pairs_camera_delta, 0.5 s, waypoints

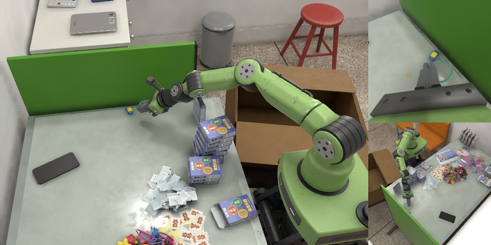R -164 -55 1459, -70 22 68, 32 -75 57, 2. Camera 1836, 1 -69 -73

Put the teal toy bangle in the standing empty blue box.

position x=+44 y=-13 z=-44 rotation rx=+23.8 ry=-15.0 rz=-30.8 grip=-2
